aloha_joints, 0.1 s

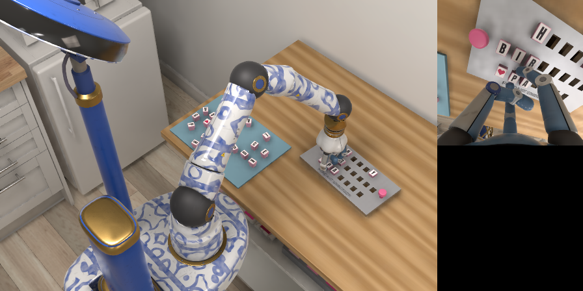R joints -19 48 -34 94 37 49 68, 567 -25 40, 1 5 -100, -15 -99 -5, 33, tips 0 29 102, 18 10 151, -20 11 151. Torso joints 581. Base. Camera -415 -717 1513, 40 50 -76, 75 -66 -5
[-0.335, 0.841, -0.585, 1.636, 0.645, 0.857, 1.186, 0.23, 0.000, 0.029, 0.102, 0.018, 0.010, 0.151, -0.020, 0.011, 0.151, 0.581, 0.000, 0.000, 0.000]

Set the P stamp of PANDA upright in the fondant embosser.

[-0.335, 0.840, -0.585, 1.637, 0.645, 0.857, 1.186, 0.26, 0.000, 0.028, 0.102, 0.020, 0.012, 0.151, -0.026, 0.013, 0.150, 0.581, 0.000, 0.000, 0.000]
